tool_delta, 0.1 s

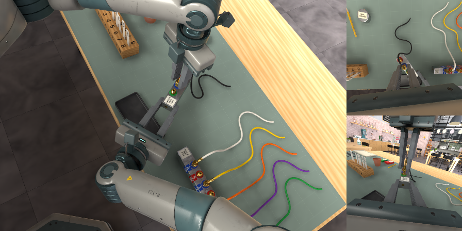R 68 646 314, 45 27 85, 88 0 -47, 35. L 94 602 375, 0 100 0, 58 0 -81, 21. Camera 731, 12 91 40, 99 -13 0

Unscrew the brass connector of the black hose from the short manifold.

R501500500500501500490 L501500499501501574500
